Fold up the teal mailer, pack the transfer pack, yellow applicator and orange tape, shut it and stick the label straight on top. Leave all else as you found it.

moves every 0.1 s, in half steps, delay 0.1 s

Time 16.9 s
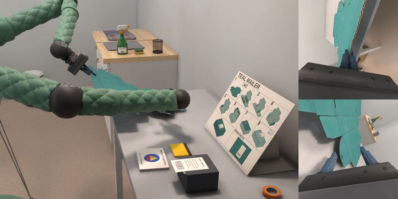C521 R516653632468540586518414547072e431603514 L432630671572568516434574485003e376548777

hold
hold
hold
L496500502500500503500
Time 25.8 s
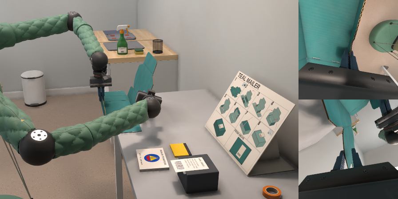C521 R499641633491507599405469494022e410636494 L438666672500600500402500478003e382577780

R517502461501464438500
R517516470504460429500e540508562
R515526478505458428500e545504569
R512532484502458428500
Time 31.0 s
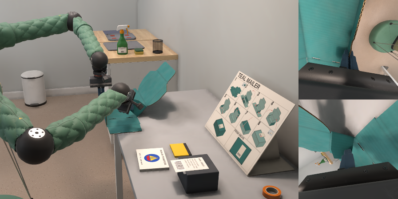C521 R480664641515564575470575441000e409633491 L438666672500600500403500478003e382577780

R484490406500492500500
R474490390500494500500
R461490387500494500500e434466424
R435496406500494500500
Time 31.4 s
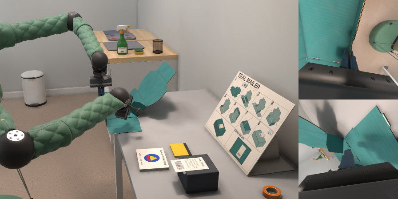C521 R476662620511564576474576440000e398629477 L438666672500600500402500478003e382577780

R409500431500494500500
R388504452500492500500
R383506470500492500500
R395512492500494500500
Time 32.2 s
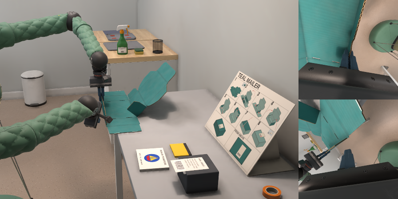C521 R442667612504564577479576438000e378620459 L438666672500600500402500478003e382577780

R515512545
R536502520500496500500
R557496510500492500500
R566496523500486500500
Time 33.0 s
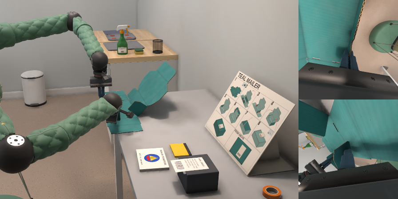C521 R460670630493564576488575435000e397633478 L439666672500600500403500477003e382577780

R472496573500482500500e546520559
R459496555500486500500
R459496535500492500500
R472496515
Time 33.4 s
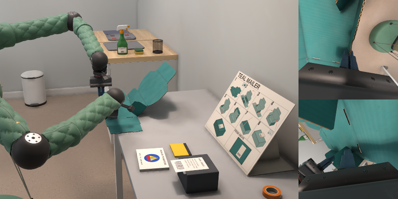C521 R454670643484564575496575434000e406636489 L438666672500600500403500478003e382577780

hold
R497498503
hold
hold
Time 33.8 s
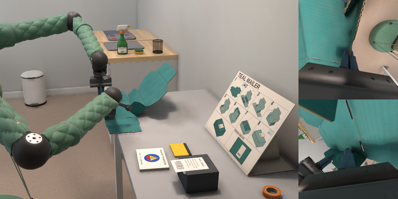C521 R452670644484564575497575434000e406637490 L438666672500600500402500478003e382577780

hold
R511496491500502500530
R526496481500504500500
R536496465500508500500
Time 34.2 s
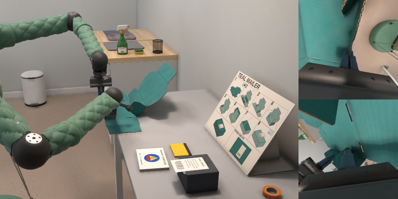C521 R454670643484564575496575434003e406637489 L438666672500600500402500478003e382577780

R533494454500512500500
R517478456500510500500
R500462465500506500500
R492454473496508504500
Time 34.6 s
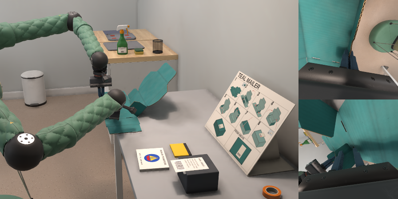C521 R460667634489564576491575435030e402634484 L438666672500600500402500478003e382577780

R491452475492518514500
R488448478484534529500
R481450485477548542500
R473456502475558547500
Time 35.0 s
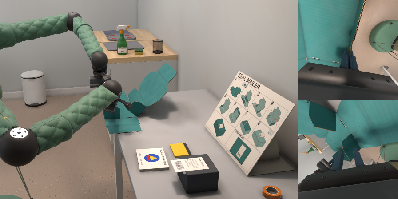C521 R458657629493569572468567433030e401627479 L438666672500600500402500478003e382577780

R467468521473560549500
R463478534473558549500e547476541
R464484538473558549500
R464492541473558549500
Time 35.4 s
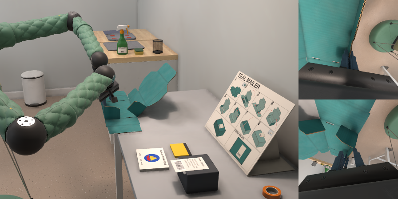C521 R451652633495580560422534448030e407620482 L438666672500600500402500478003e382577780

R466504542474556545500
R471520539483542533500
R483534533489524520500
R490544529495510509500
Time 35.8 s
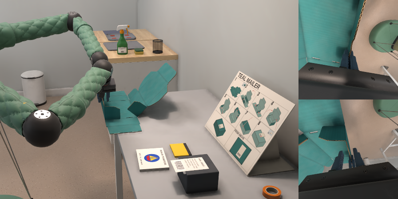C521 R445654641490586550403503476030e415619493 L438666672500600500402500478003e382577780

R490550531
R491546530
R492538526
R495520514
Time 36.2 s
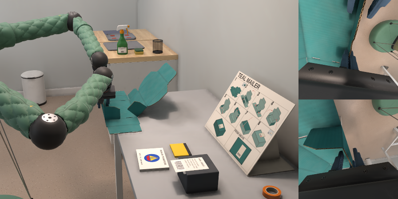C521 R444665647489587548402500478030e418624499 L438666672500600500402500478003e382577780

hold
hold
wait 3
R499498501500500500470
hold
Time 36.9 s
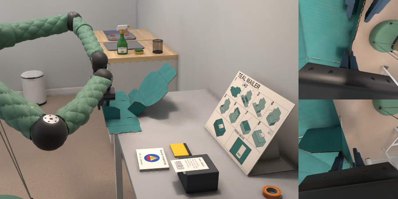C521 R444667648489587549402500478030e418626500 L438666672500600500402500478003e382577780

hold
hold
hold
hold
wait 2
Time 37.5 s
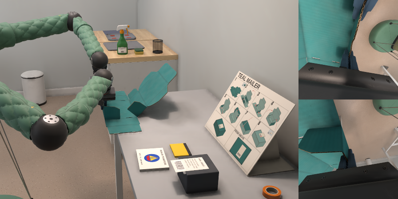C521 R444667648489587549402500478002e418626500 L438666672500600500402500478003e382577780

L499498501500500500519
hold
hold
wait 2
L497496500
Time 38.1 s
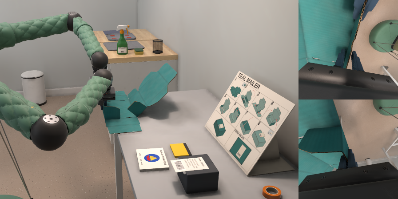C521 R444667648490587549402501478002e418626500 L438666672500600500402500478022e382577780

L497480500
L497456500
L499434510e490474507
L501422523e482464513
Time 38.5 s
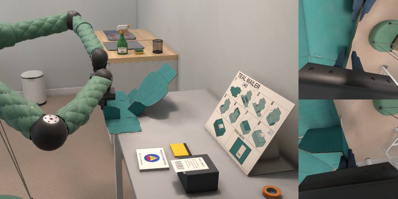C521 R444667648490587549402501478002e418626500 L438660672500600500402500478022e381575780

L504436542499498501500e474474522
L509460561496496502500
R497498503 L512478580492488506500
L514488599483476515500
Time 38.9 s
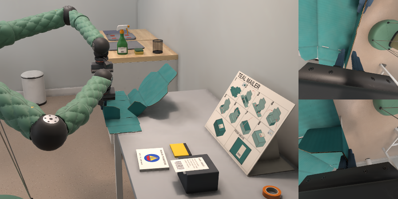C521 R444667648490587549402501478002e418626500 L440649682499600498403499476022e375569786

L516492608477464522500e437534558
Re503500506 L518492613471456528500e435540554
L522490608466450531500e441544548
L529494604464446532500
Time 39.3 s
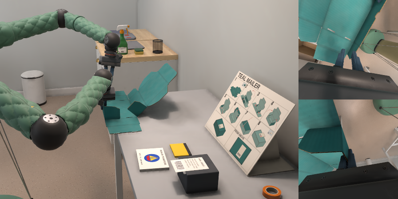C521 R444667649490587549402501478002e418626500 L444647705485596477416475452022e360575799

L549506590463444534500
L574516573461442535500e511562497
L592526554461444535500e536562479
L603528545463444534500e550564467
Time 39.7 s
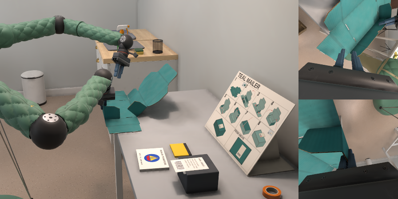C521 R444667649490587549402501478002e418625500 L457650723478580444451441436022e353585805

L602532541467450529500e553566462
L597530537472458523500
L583536520481470518500e559578449
L558544494490484507500e555568450
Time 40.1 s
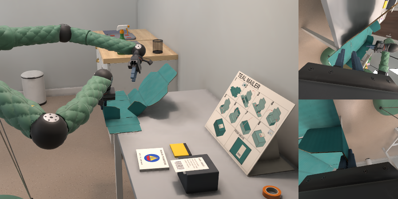C521 R444667649490587549402501478002e418625500 L479657733487560421488420441022e361598799

L533550476497494503500e545554455
L517542470500498500500e538536462
L508530471
hold
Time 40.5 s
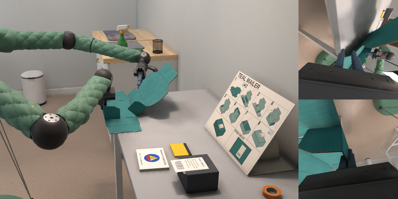C521 R444667649490587549402501478002e418625500 L486667729489557418493418444022e368608792

L497500494
hold
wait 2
L500496497
hold
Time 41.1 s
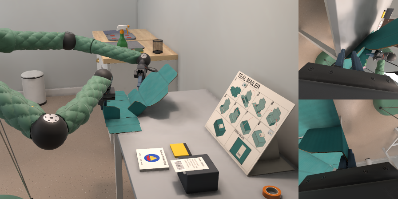C521 R444667649490587549402501478002e418625500 L486668728489557419492418443022e369609792

L497494497
hold
hold
hold
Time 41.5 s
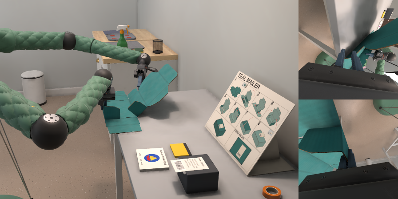C521 R444667649490587549402501478002e418625500 L486668728489557419492418443022e369609792

L495506482500500500478
L490514461
L488514442
L485510437500498500500e515514484
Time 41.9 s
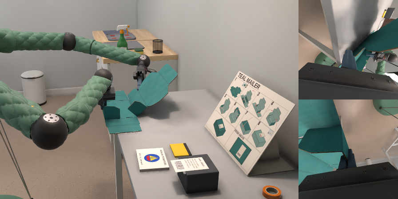C521 R444667649490587549402501478002e418625500 L485670723489557419492418443000e369610791

L480506454503496500500e505504494
L474502478506490500500e488498510
L460498496506476500500e460496534
L452496501508464500500e436484550
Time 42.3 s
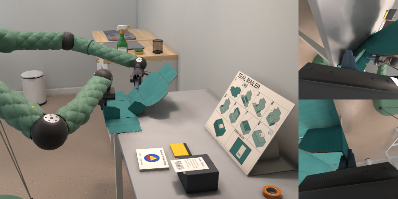C521 R443667649489587548403500477002e418625500 L481671715494559420496419441000e366609793

L446488493510454501500e431472553
L451478479508452500500e439464544
L459474459506452500500e457454531
L467472442503452500500
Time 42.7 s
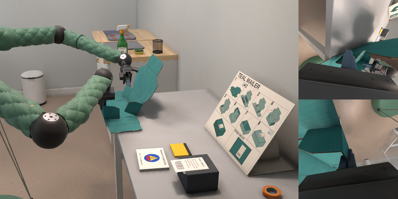C521 R443666648488587548403499477002e419625500 L471667714520564426516423438000e351602805

L484474433501454501500
L497476431500456500500
L504486443500466500500
L507494466500478500500e546442469
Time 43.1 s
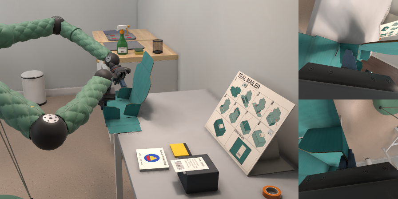C521 R444667649489587549402500478002e418626499 L469663700542564436536423446000e349587807

L511502477500484500500
L509506478500486500500e547460465
L509508478500484500500e548460460
L509506476500484500500e550456456
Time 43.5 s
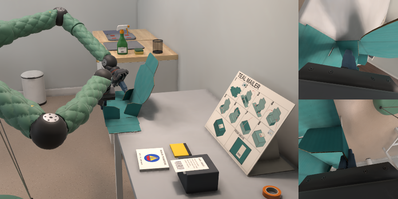C521 R444667649490587549402500479002e418625500 L471664695550564442542423451000e357572801

L511508474500486500500e545474460
L516512477500484500500e529544486
L515518484500484500500e510586507
L508510494e511562500
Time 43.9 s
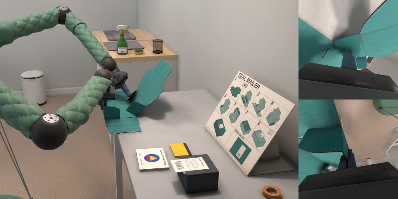C521 R444667648490587549402501478002e418625500 L475667691556564448547423456000e362569796

L501502499e511522494
Le512496490
hold
hold
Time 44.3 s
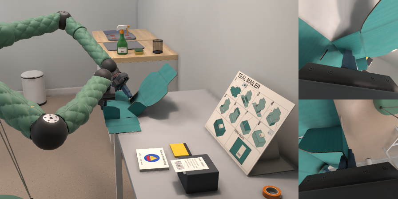C521 R444667649490587549402501479002e418626500 L476668690558564449548423458000e362577798

hold
hold
hold
L497500497
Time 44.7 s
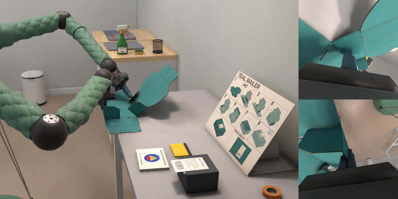C521 R444667649490587549402501479002e419626500 L476668690557564449548423458000e362577798

hold
hold
L487490505500504500500
L478484509500508500500e501462493
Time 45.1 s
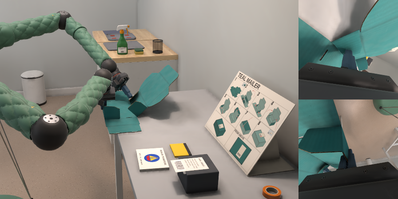C521 R444667649490587549402501479002e419626500 L476668690557564449548423457000e362577798

L478482512500514500500e504458490
L481488515500516500500
L486486517501514499500e490500507
L483488515501516501500e475556526
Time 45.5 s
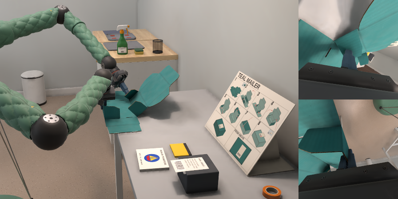C521 R444667649490587549402501478002e419626500 L472665694552564444543423453000e360569798

L481488518500516500500e466594536
L477490530500516500500e455590540
L470492543500514500500e453574535
L452494562500510500500e436556539
